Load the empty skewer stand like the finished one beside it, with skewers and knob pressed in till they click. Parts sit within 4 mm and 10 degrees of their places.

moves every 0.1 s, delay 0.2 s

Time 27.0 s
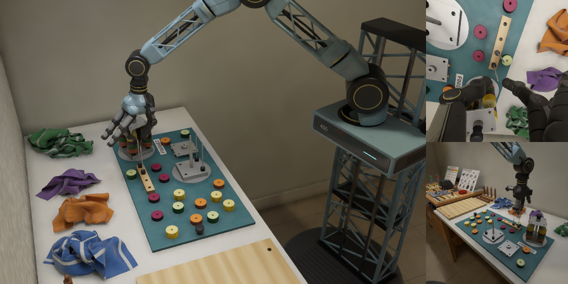C533 R433742616491599493417489446020t500477676i530623659m500520678r470619662e534608623

R502526500500504501500r500506494
R501512501
R501505500
hold
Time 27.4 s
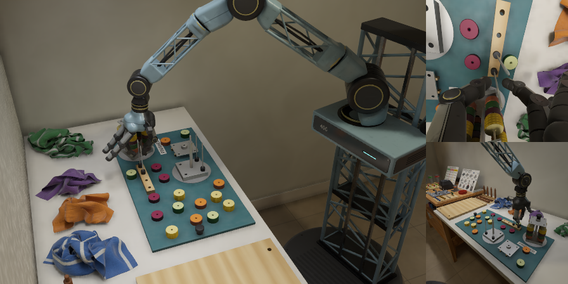C533 R433756616489599494412488454020t500477676i530623659m500520678r470618663e530614621

hold
R500509499
R500517498t500503499i500502498m500499500
R500519499t500502499
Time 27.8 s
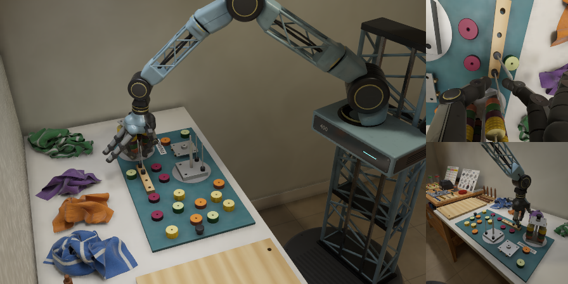C533 R433756616489599494412488454020t500477676i530623659m500520678r470619662e529614621

R500514500t500505498i500500499m500495498r500504496
R501507500t500501500i500503497m500499500r500506495
R500502500i500503497
Rt500502500i500503497m500497500r500504496
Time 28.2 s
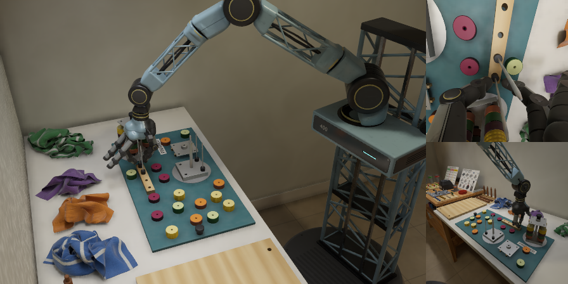C533 R434763616489599494412488454014t500480675i530620661m500518677r470619662e527618621

Rt500500501i500504496m500501501r500503497
Rt500504500m500497500
Rt500504500m500497501
Rt500505500m500496500
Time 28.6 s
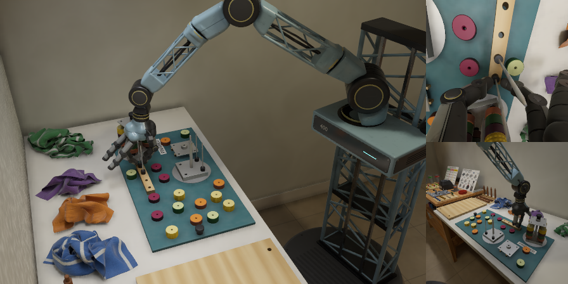C533 R433764616489599494412488454013t500481676i530619662m500517678r470624658e527618621

Rt500505500m500496500
Rt500505500m500495500
Rt500505500m500495500
Rt500502500m500499500
